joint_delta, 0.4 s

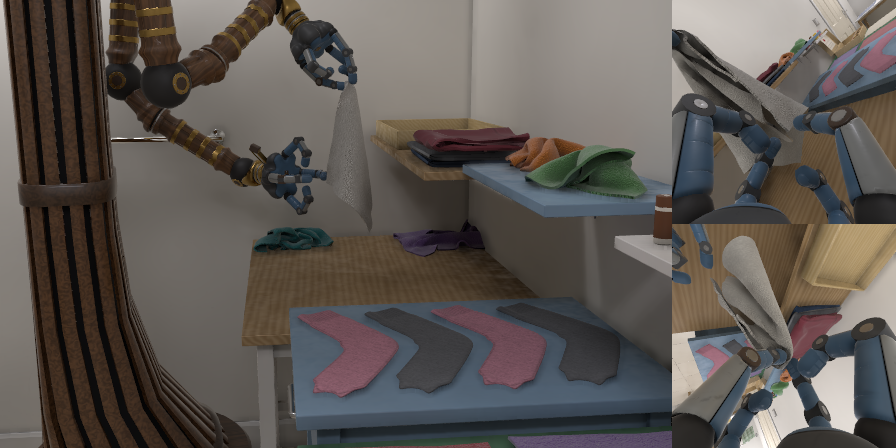R joints 6 0 -43 125 -43 -107 60, 553 -118 1247, 52 -42 -74, 53 -52 67, 3, tips 0 -8 178, 34 0 132, 2 15 180, -34 0 133. L joints -12 -13 -3 71 122 -53 -45, 484 -73 1009, 54 -84 4, -84 -54 1, 32, tips 0 32 176, 34 0 132, 0 -20 179, -34 0 132. Torso joints 724. Camera 46 -1943 1282, 25 95 -20, 97 -26 -1

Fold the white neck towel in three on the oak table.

R500500500499500500500497t500504497i500500500m498490495r500500500 L500500500500500500500501t500500500i500500500m500500500r500500501
